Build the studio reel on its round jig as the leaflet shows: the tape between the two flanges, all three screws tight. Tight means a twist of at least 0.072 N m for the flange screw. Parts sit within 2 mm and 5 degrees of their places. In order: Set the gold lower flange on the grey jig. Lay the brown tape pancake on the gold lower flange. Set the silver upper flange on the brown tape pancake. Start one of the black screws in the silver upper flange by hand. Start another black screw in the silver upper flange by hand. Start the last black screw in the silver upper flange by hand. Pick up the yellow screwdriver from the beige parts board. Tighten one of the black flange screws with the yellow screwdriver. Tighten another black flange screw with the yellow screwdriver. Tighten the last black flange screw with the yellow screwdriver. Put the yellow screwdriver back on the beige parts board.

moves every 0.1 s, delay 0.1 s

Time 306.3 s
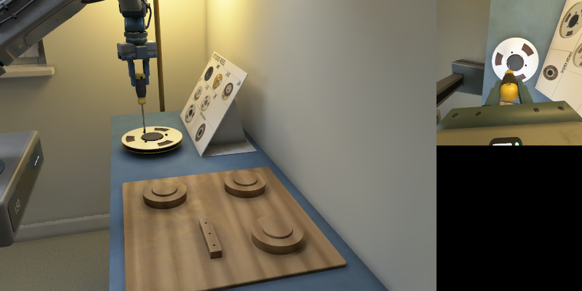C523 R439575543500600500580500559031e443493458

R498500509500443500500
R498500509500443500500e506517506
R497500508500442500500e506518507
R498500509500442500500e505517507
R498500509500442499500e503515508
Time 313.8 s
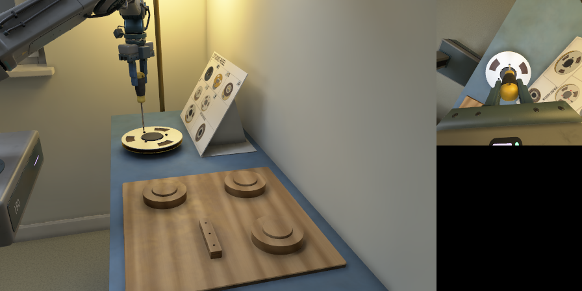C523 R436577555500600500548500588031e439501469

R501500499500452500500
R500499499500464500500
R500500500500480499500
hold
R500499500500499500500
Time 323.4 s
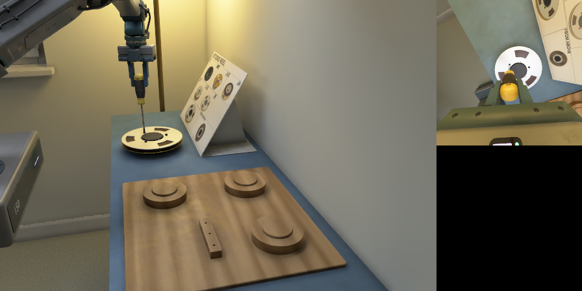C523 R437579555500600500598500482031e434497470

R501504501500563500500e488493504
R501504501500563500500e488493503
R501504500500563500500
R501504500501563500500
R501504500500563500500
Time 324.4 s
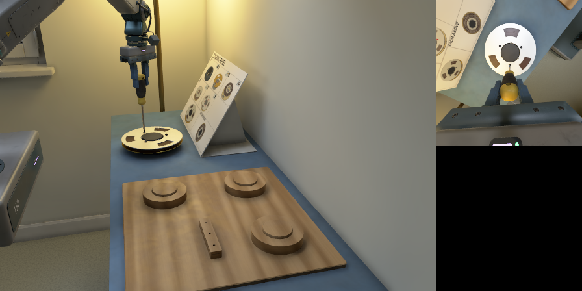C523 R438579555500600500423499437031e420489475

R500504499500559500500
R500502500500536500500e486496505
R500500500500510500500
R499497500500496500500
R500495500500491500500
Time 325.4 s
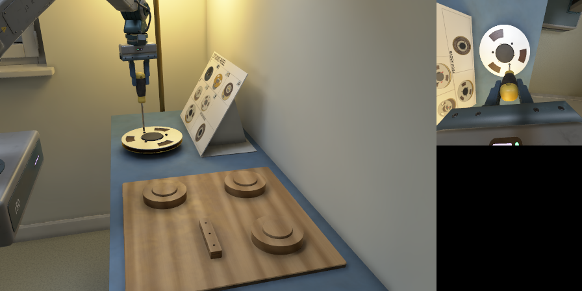C523 R438578555500600500414499449031e418488475

R499499500500440500500
R499500500500440500500
R499500501500440500500e515508495
R499500500500441500500
R500499500500441500500
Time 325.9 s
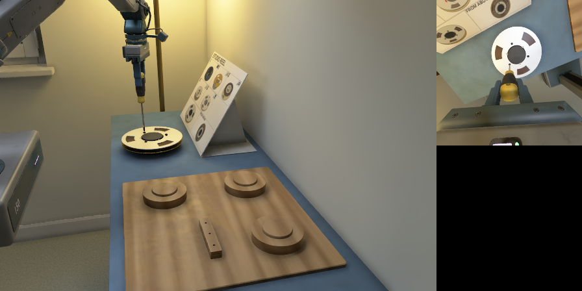C523 R437578556500600500501500400031e424490473

R499500499500440500500
R498500500500440500500
R499500499500440499500e513508496
R499500499500440499500
R500500498500440500500
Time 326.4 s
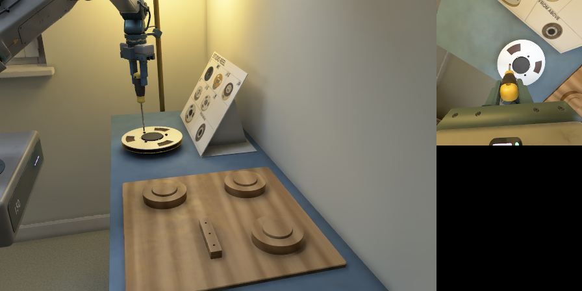C523 R437578556500600500587500450031e430494471

R499499498499440500500
R499500499499440500500e512510497
R500499499500441500500
R501500499500441500500
R501500499500440500500
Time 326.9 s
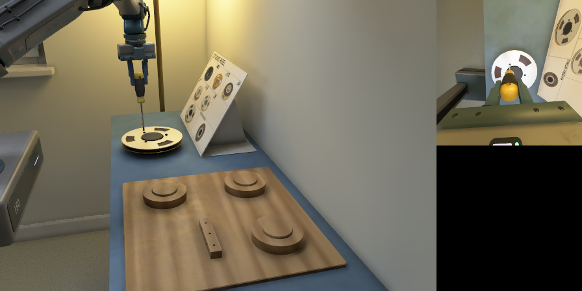C523 R436578555500600500587500550031e436498469

R500500499500440499500e510511497
R501499499500442499500
R501499499500452500500
R500500499500464500500
R500500500500480500500
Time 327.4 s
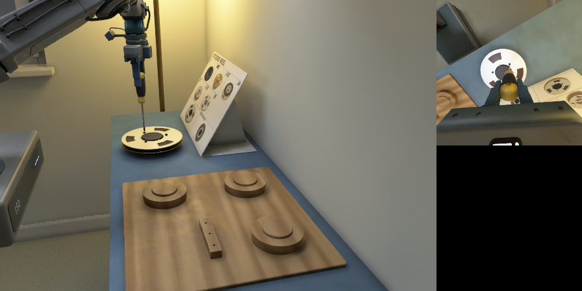C523 R437577555500600500506500600031e441503468

hold
hold
R499500500500500500500
hold
hold
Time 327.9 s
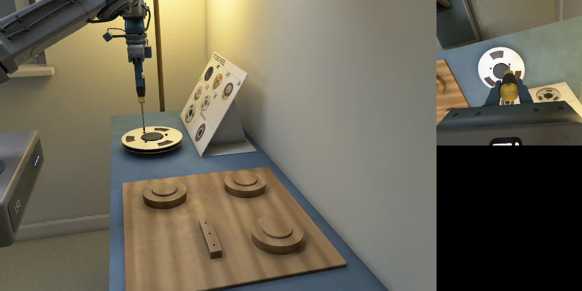C523 R437577555500600500489500599031e441503468

R500502500
R500505500500501500500
R500506500500502500500
R499504500500509500500
R499503500500519500500e500501500
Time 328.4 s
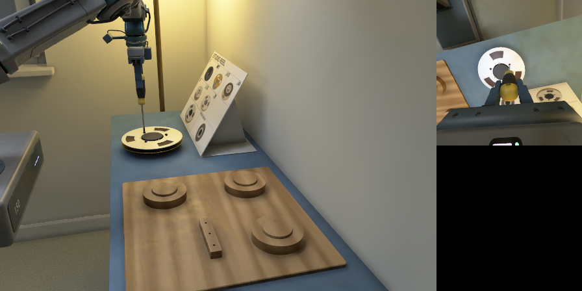C523 R437579555500600500490500599031e441504468

R499503500500533501500
R500503500501546501500
R499503500501554501500
R499503501500557500500
R499503502500558500500e491493504
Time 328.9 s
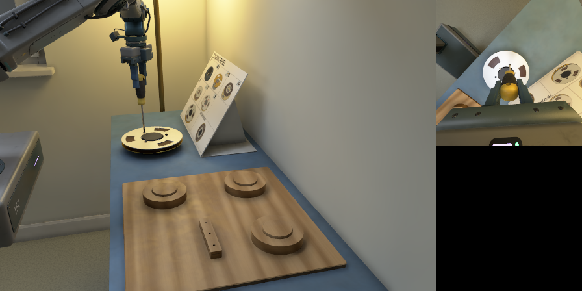C523 R437579555500600501548499588031e439501469

R500503501500558500500
R500503501501558501500
R500503501501558501500
R500503501500558500500
R500504501500558500500e491495504
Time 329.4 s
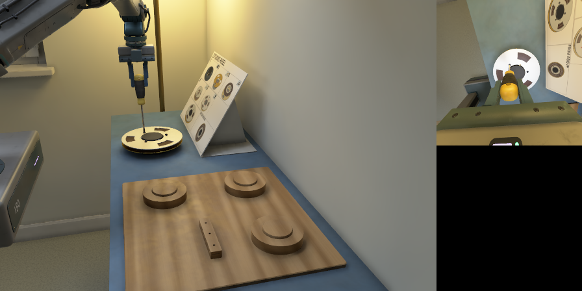C523 R436579555500600500600500507031e434497470

R501504501500558500500
R501504501501558501500
R501504500501558501500
R500504500500559500500
R500504500500559500500
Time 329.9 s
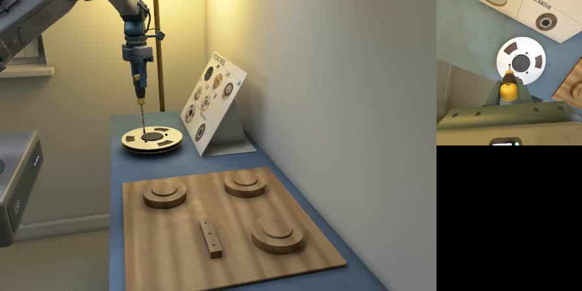C523 R437579555500600500561500421031e428493472

R501504500500559501500
R501504500501559501500e491496503
R501504500500560501500e491497503
R501504499500548500500
R501504499500527500500
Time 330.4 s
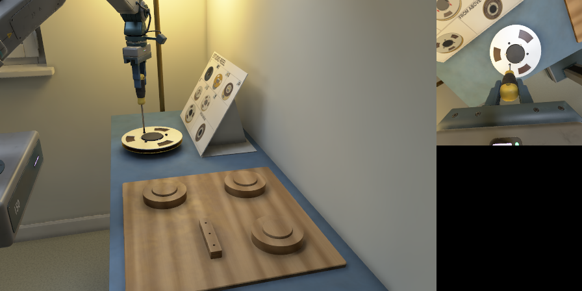C523 R437579555500600500468500405031e422490474

R500504499500511500500
hold
hold
R500503500500499500500
R500501500500495500500
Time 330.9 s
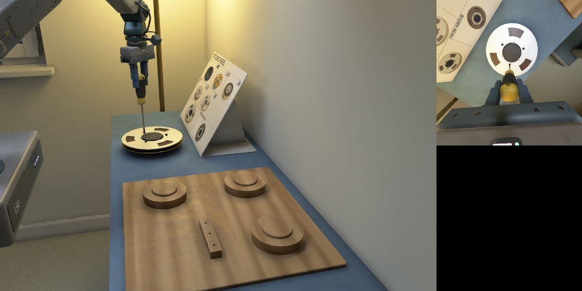C523 R437579555500600500448500415031e421489474

R501498500500490500500
R502494499500483500500
R505491498500468500500
R507491498500452500500
R507493498500442500500e517506493
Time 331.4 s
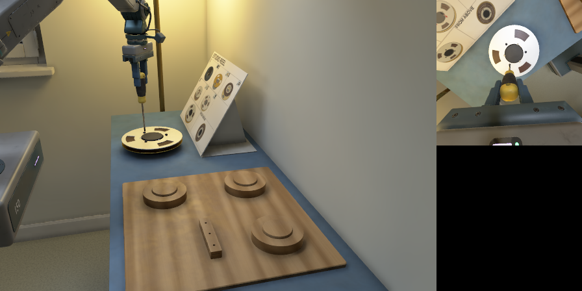C523 R438577555500600500472500404031e422489473

R507495498500440500500
R508496497500439500500
R508498496499438500500
R507499497499438499500
R507500497500439499500e516509493
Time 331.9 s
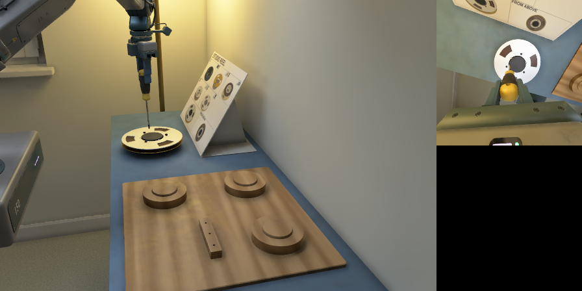C523 R442575554500600500568500427031e430492470

R508500496500439500500
R509500496500438500500
R508500496500438500500
R507500497500438500500
R508500496499438500500e514512494
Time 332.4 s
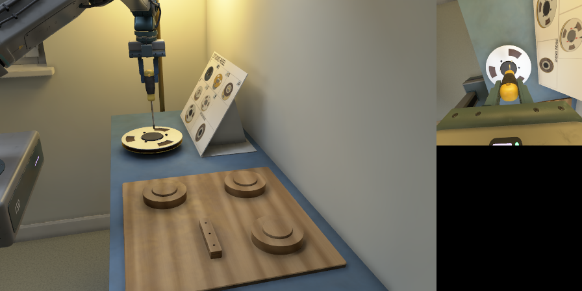C523 R446575552500600500597500525031e438497467

R509500496499438499500e515513494
R509500497500439499500
R509499497500439500500
R509500497500438500500
R509500497500438500500
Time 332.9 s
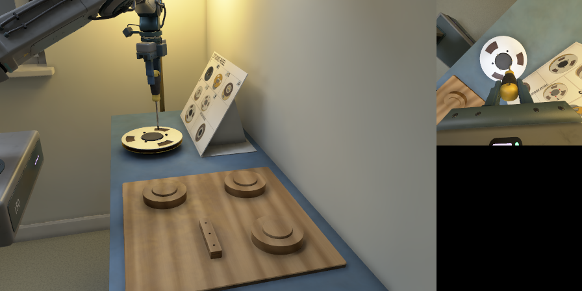C523 R450575551500600500524500597031e444502464

R509500497500438500500e511514496
R509501497500438500500
R509502498500438500500
R509503498500440500500
R507503498500450500500e506510499
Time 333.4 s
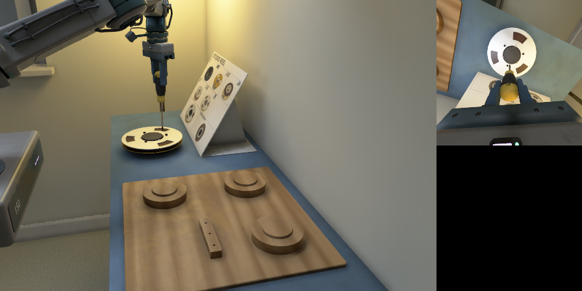C523 R455575550500600500426500567031e449508462

R505503498500463500500e506510499
R503501499500480500500
hold
R500499500
R499499500500500500500
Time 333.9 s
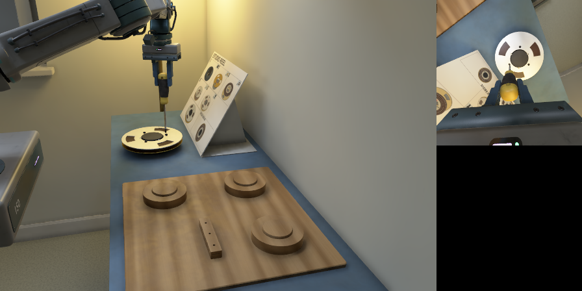C523 R457576549500600500402499518031e451512461

hold
R500501500
R501503501
R501506501
R500507500500502500500
R499506500500510500500
